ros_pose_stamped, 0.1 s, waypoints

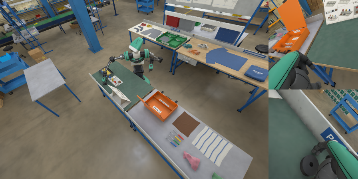R 476 -697 21, 0 1 -100, 85 -53 0, 75, tips 14 2 124, 23 91 126, 6 91 125, -10 40 66, -21 39 59. L 450 203 183, 6 -19 -98, -98 19 -9, 23, tips 15 -21 124, 15 -73 125, 6 -43 74, -10 -40 66, -21 -39 60. Base. Camera 2052 9 1656, -63 -6 -78, 5 99 -12
right_pose: {position: {x: 0.4761, y: -0.6968, z: 0.0212}, orientation: {x: -0.873, y: -0.487, z: -0.002, w: 0.004}}
right_gripper: {position: 0.0746}
right_thumb: {thumb_x: 0.0145, thumb_y: 0.0019, thumb_z: 0.1243}
right_index: {index_x: 0.0233, index_y: 0.0915, index_z: 0.1255}
right_middle: {middle_x: 0.0064, middle_y: 0.0914, middle_z: 0.1255}
right_ring: {ring_x: -0.0096, ring_y: 0.0405, ring_z: 0.0660}
right_little: {little_x: -0.0214, little_y: 0.0390, little_z: 0.0591}
left_pose: {position: {x: 0.4502, y: 0.2030, z: 0.1826}, orientation: {x: 0.631, y: -0.769, z: 0.092, w: 0.038}}
left_gripper: {position: 0.0226}
left_thumb: {thumb_x: 0.0148, thumb_y: -0.0205, thumb_z: 0.1243}
left_index: {index_x: 0.0153, index_y: -0.0729, index_z: 0.1254}
left_middle: {middle_x: 0.0063, middle_y: -0.0434, middle_z: 0.0741}
left_ring: {ring_x: -0.0095, ring_y: -0.0400, ring_z: 0.0662}
left_little: {little_x: -0.0213, little_y: -0.0393, little_z: 0.0599}
base: {forward: 0.0000, left: 0.0000, turn_left: 0.000}

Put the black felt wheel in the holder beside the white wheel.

right_pose: {position: {x: 0.4763, y: -0.6964, z: 0.0178}, orientation: {x: -0.873, y: -0.487, z: -0.001, w: 0.004}}
right_gripper: {position: 0.0691}
right_thumb: {thumb_x: 0.0155, thumb_y: 0.0069, thumb_z: 0.1243}
right_index: {index_x: 0.0233, index_y: 0.0875, index_z: 0.1255}
right_middle: {middle_x: 0.0064, middle_y: 0.0874, middle_z: 0.1255}
right_ring: {ring_x: -0.0097, ring_y: 0.0402, ring_z: 0.0654}
right_little: {little_x: -0.0212, little_y: 0.0391, little_z: 0.0592}
left_pose: {position: {x: 0.4509, y: 0.2034, z: 0.1817}, orientation: {x: 0.633, y: -0.768, z: 0.090, w: 0.040}}
left_gripper: {position: 0.0224}
left_thumb: {thumb_x: 0.0150, thumb_y: -0.0204, thumb_z: 0.1243}
left_index: {index_x: 0.0152, index_y: -0.0730, index_z: 0.1254}
left_middle: {middle_x: 0.0063, middle_y: -0.0434, middle_z: 0.0742}
left_ring: {ring_x: -0.0096, ring_y: -0.0402, ring_z: 0.0655}
left_little: {little_x: -0.0207, little_y: -0.0395, little_z: 0.0584}
base: {forward: -0.0004, left: -0.0005, turn_left: 0.001}
